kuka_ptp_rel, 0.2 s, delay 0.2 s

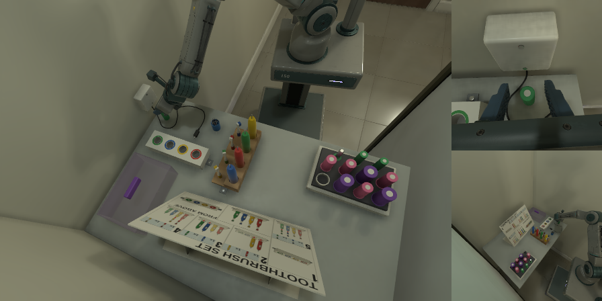R joints 62 44 32 96 -85 54 -64, 459 -499 84, -8 -68 -73, -99 11 0, 49. Torso joints 472. Camera 889 -54 775, -39 -20 -90, -24 96 -11

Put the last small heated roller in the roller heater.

PTP_REL {A1 0.44, A2 0.94, A3 0.50, A4 0.15, A5 -1.30, A6 0.24, A7 1.00}
